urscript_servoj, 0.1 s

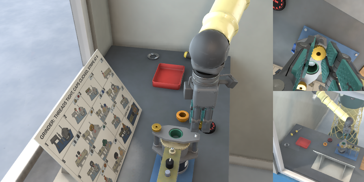R joints 110 22 63 95 -73 -70 -115, 756 20 196, 0 0 -100, -3 100 0, 23. Torso joints 733. Base. Camera 844 585 760, 11 -77 -63, -99 -11 -5
servoj([1.9127, 0.3796, 1.1054, 1.6666, -1.2670, -1.2214, -2.0085])
rq_move(202)
set_torso([0.733])
set_base([0.000, 0.000, 0.0000])

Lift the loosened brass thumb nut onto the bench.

servoj([1.9339, 0.4294, 1.0858, 1.7349, -1.2783, -1.2068, -1.8393])
rq_move(255)
